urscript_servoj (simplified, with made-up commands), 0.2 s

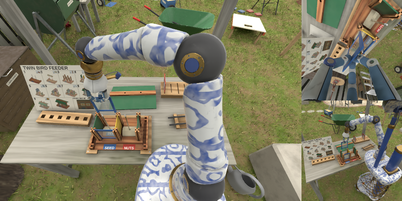R joints -10 28 51 92 -18 62 -117, 381 381 1100, 0 17 -99, -100 1 0, 0, tips 0 -9 146, 6 5 145, -5 5 146. Torso joints 579. Base. Head 0 54. Camera 13 151 1594, 59 0 -81, 0 -100 0
servoj([-0.1687, 0.4964, 0.8865, 1.6064, -0.3218, 1.0773, -2.0350])
rq_move(255)
set_thumb([0.000, -0.009, 0.146])
set_index([0.006, 0.005, 0.145])
set_middle([-0.005, 0.005, 0.146])
set_torso([0.579])
set_base([0.000, 0.000, 0.0000])
set_head([0.0003, 0.9429])

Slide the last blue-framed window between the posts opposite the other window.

servoj([-0.1679, 0.5001, 0.8830, 1.6219, -0.3258, 1.0560, -2.0316])
rq_move(240)
set_thumb([0.000, 0.007, 0.137])
set_index([-0.013, -0.007, 0.131])
set_middle([0.011, -0.008, 0.133])
set_base([0.000, 0.000, -0.0001])
set_head([0.0017, 0.9432])
